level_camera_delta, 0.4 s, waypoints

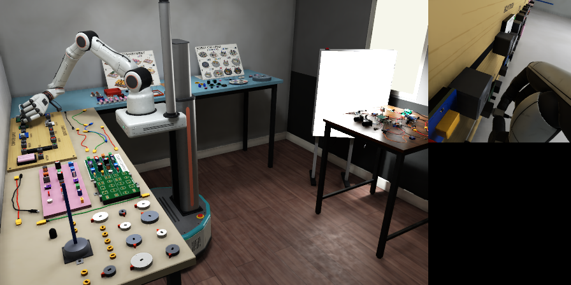R -1092 619 1824, -79 39 -47, 51 0 -86, 1, tips 24 51 154, 26 81 156, 9 64 89, -14 61 79, -31 60 72. Base. Camera 1516, -1 39 92, 100 2 0

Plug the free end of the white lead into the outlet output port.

R500507500500500500499t504517492i504482490m500500500r500500499l501499501 B500501500
